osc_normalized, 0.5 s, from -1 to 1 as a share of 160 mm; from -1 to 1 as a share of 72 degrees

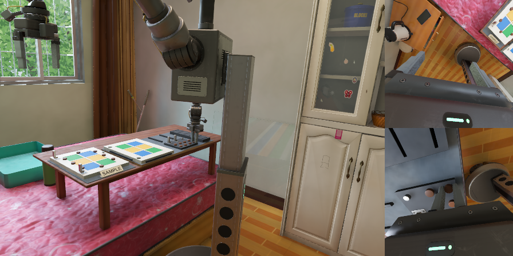R 222 -538 820, 0 1 -100, -93 37 0, 20. L 420 506 1311, 0 0 -100, 0 -100 0, 110. Base. Camera -243 1154 1337, 27 -93 -24, -96 -29 5

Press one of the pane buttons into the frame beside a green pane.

[0.121, 0.182, 0.329, 0.000, 0.000, 0.000, 1.00, 0.000, 0.000, 0.000, 0.000, 0.000, 0.000, -1.00, 0.000, 0.000, 0.000]
